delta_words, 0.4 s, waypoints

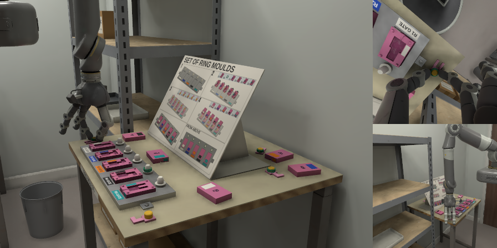R -300 350 1065, -3 100 2, -88 -3 47, 18, tips 0 -22 175, 30 108 169, 0 19 177, -30 108 169. Base. Camera 376, 0 28 96, 100 0 0

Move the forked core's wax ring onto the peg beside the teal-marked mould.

R right 13 up 34 near 18 cw 1 close 15t500503499i500492504m500495499r500492504 B500500500
